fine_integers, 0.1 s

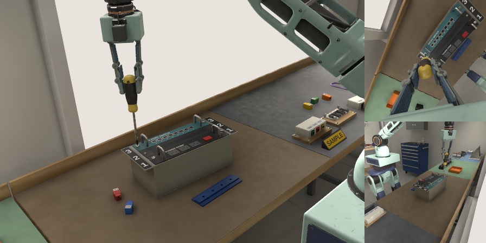R 665 106 294, 0 1 -100, -70 -72 0, 31. Base. Camera -154 602 639, 70 -57 -44, -65 -76 -6
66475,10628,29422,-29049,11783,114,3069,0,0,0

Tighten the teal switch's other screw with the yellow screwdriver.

66475,10529,28722,-28838,12287,112,0,16,-3,-1
